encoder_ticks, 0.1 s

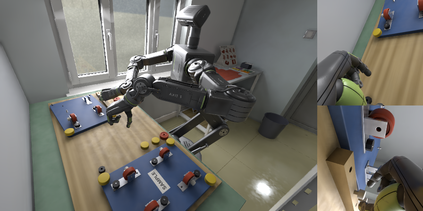R joints 75 4 -103 84 14 -94 40, 567 -25 63, 42 -73 -54, 87 50 0, 17, tips 15 25 125, 15 69 125, 6 44 74, -10 40 66, -21 39 59. L joints 56 91 -52 115 86 -57 10, 428 399 177, 0 0 -100, -97 26 0, 37, tips 15 -11 124, 15 -82 125, 6 -44 74, -10 -41 66, -21 -39 60. Torso joints 341. Base. Camera 364 882 565, -16 -84 -52, -99 14 8
2900,2096,881,3006,2203,983,2499,17,15,25,125,15,69,125,6,44,74,-10,40,66,-21,39,59,2682,3088,1461,3352,3029,1401,2163,37,15,-11,124,15,-82,125,6,-44,74,-10,-41,66,-21,-39,60,341,0,0,2048

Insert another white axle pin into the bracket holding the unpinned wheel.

2891,2103,876,3000,2194,996,2504,17,15,24,125,14,69,126,6,44,74,-10,40,66,-21,39,59,2682,3089,1461,3352,3029,1401,2163,37,15,-12,124,15,-83,125,6,-44,74,-10,-41,66,-21,-39,59,341,0,0,2048
